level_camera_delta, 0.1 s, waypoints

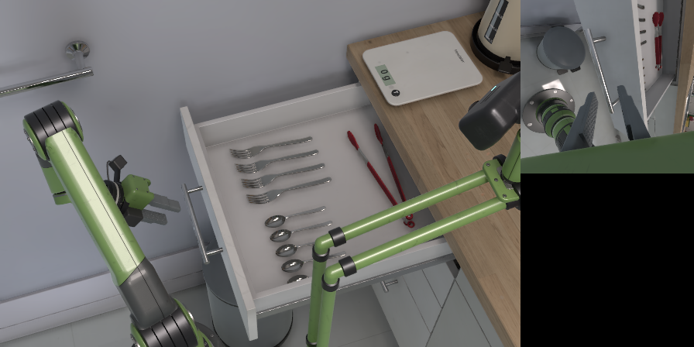R -205 1196 765, 67 71 21, 67 -71 21, 34. Camera 1289, -2 81 58, 100 2 0

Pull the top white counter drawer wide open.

R493485498500500501500
